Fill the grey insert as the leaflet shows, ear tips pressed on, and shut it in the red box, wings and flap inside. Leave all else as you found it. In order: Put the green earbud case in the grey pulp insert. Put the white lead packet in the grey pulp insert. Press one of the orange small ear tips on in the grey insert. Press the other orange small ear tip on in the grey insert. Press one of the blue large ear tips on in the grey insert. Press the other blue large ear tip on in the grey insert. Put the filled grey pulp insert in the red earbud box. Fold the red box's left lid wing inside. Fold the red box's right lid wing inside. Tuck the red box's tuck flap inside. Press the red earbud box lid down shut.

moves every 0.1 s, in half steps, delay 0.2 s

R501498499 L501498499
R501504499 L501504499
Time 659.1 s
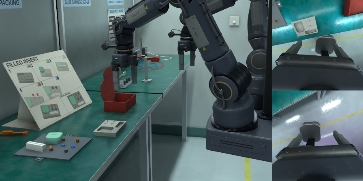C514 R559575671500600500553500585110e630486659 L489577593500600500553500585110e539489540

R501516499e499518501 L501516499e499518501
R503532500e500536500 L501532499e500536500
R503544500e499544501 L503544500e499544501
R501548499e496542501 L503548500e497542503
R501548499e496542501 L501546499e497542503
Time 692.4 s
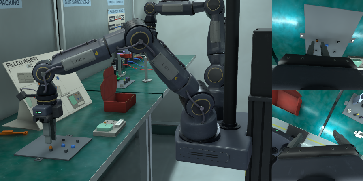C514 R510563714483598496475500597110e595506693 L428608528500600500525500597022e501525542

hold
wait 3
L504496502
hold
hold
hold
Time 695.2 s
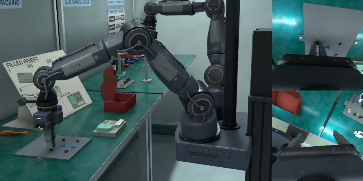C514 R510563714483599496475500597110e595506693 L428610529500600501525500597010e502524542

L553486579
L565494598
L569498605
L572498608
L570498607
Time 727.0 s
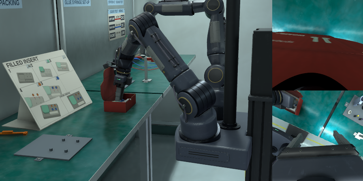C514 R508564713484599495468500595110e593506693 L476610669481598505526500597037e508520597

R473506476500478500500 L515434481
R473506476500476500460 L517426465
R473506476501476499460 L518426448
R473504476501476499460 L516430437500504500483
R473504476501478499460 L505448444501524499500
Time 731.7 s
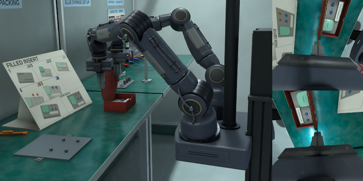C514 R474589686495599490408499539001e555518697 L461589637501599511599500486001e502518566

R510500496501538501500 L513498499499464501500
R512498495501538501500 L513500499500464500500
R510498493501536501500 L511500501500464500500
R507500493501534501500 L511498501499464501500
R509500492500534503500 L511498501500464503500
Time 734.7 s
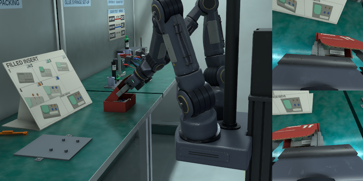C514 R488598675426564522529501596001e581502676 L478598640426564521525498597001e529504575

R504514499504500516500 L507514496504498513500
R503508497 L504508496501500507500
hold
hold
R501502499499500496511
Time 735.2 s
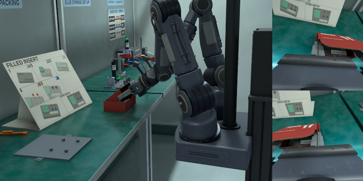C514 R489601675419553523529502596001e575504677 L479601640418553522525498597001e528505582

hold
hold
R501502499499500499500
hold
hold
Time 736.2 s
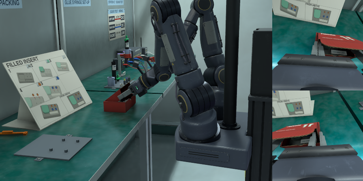C514 R492599674419554523529503596012e580503678 L479601640419553522525497597001e528505582

R555446477502498493500
R539448478499498484500
R517456480496498474500
R495468486492500464500
R484474488489500461500
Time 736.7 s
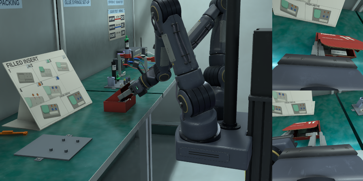C514 R504586668425562523529500596000e603505687 L479601640419553522525498597001e528505582

R481480488488500463500
R481488488487498465500
R482500489491498473500
R486512491
R493518493500500500500
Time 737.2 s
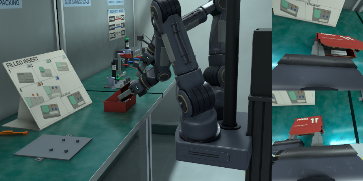C514 R499582665449585515528500596000e596503683 L479601640419554522525498597001e528505582

R504518496504500510500
R509516498505500517500
R507518496506500522500
R506518497508500520500
R504518496506500519500
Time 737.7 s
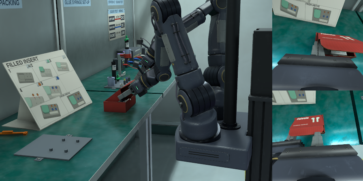C514 R499586665441579518528500596000e596503683 L479601640418553522525498597001e528505582

R504516496505500517500
hold
hold
R501496499
R500492497
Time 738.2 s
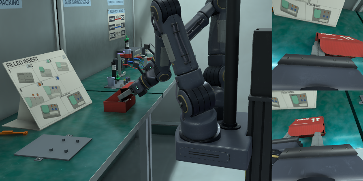C514 R499589664432571520528500596000e596503682 L479601640418553522525498597001e528505582

hold
R501496499
R500498500
hold
L501502499500500497511
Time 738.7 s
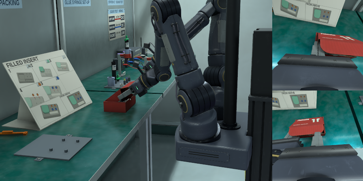C514 R499588664432571520528500596000e596503682 L479601640418553522525498597001e528505582

hold
hold
hold
hold
hold
L504494499
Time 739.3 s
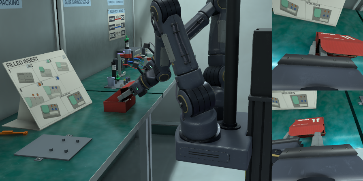C514 R499588664432571520528500596000e596503682 L479601640419554522525498597012e528505582

L522482494501498501500
R501500499 L536472483
L533472465500500503500
L518472454499500499500
L489464467495500486500
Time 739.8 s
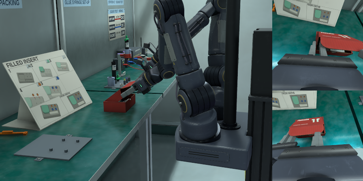C514 R499588664432571520528500596000e596503682 L485596636418553522524497597012e532503575

L465454491489500473538
L452452519486502461500
L450458543485504454500
L458480573484504450500
L471510602484502447500
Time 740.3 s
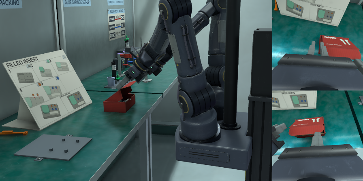C514 R499588664432571520528500596000e596503682 L476585636437576516525500597032e533503561

L481524612485502446500
L484524607488502448500
L490526587491500457500
L501530564492500467500
L514532533495500483500
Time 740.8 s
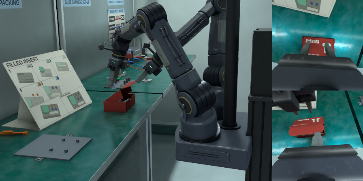C514 R499588664432571520528500596000e596503682 L469591664480598505526500597050e512515591

L522534507
L521528497
L514518495
L507506496
L503502497
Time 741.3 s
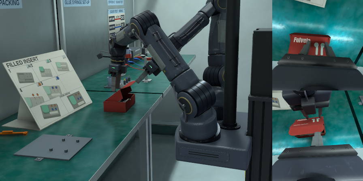C514 R499588664432571520528500596000e596503682 L473599668488599503526500597050e509519597

hold
hold
hold
R498510504504496513500 L501500499500498500500
R498522507507492523500
R498528507506496522500 L503502500499498499500
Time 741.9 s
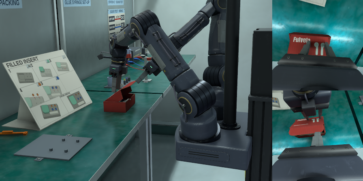C514 R499589664429568520527500596000e596503682 L473599668488599503525500597050e509518596

R494526503505498517500 L504502499
R490524501502498511500
R487522501
R486522502
R483518502
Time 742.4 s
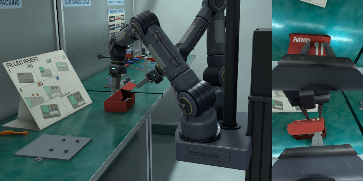C514 R498595665421558520524500597000e588502678 L473599668488599503524500597050e509519597

R481516503
R481514503 L504504499
R483512505 L504504499
R484512504 L504504499
R489510502 L504506499
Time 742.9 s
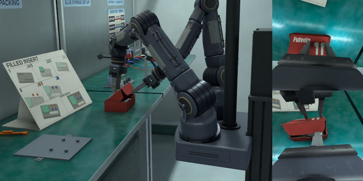C514 R494601666421557520524500597000e579502675 L474599668488599503524500597050e509519597

R493508501 L504506499
L504506499
L504506499
R503498497 L504506499
R506498497 L504506499
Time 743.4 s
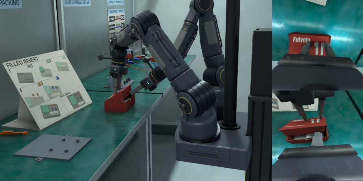C514 R492603667420557520524500597000e576503674 L474600668488599503524500597050e509519597

R506500497 L504506499
R509500498 L504508499
R513498496 L504508499
R517498495 L503510497
R529496496e521496500 L503510497
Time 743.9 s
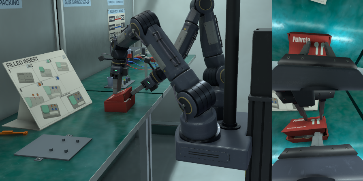C514 R493603666421557520524500597000e577503674 L475601668488599503524500597050e510519597

R543494499500500500540e535496506 L503510497
R553488511 L503510497
R553482525 L501512499
R542480532 L501512499
R528480528 L501510499
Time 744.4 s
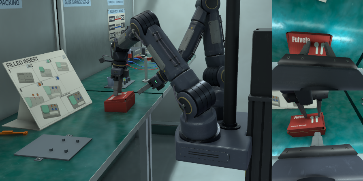C514 R504601668420557520524500597000e590502680 L475604667488599503524500597050e509519597

R515488516
R506496503
L499502499
hold
hold
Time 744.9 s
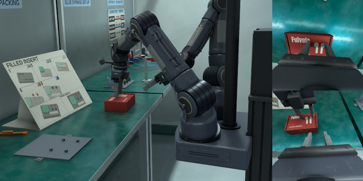C514 R509598673420557520524500597040e599503685 L476605667489599503524500597050e509519598

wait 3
R500498497
hold
hold
R500498500
hold
R503496500 L500500497
R507486507500502497500 L500482497
R512474516499502493500 L500460494
R516468521499500493500 L502444482
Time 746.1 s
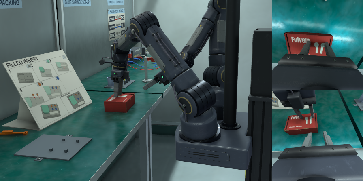C514 R509597673421558520524500597040e601504686 L476605667489599502524500597050e509519597

R518470519499500493500 L504442463
R515470519499500493500 L504448439
R513474518497500494500 L505460422
R508484509499500496500 L507466418
R504494502 L505468422
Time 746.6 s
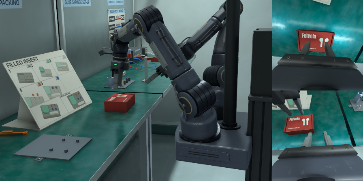C514 R512589679425563519524500597040e618511694 L476591658488599503524500597050e514512584

L504474436
L503482456
L502490479
hold
hold
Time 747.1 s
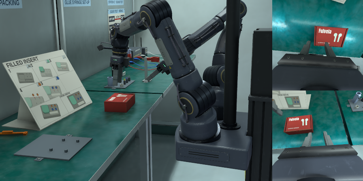C514 R513588680426564519524500597040e619511695 L477585641488599503524500597050e519508572

hold
hold
hold
hold
hold
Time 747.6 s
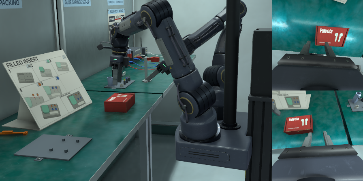C514 R513588680426564519525500597040e619511695 L477585641488599503524500597050e519508572

hold
hold
hold
hold
hold
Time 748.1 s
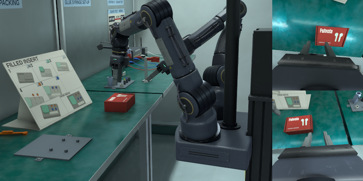C514 R513588680426564519525500597040e619511695 L477585641488599503524500597050e519508572

done
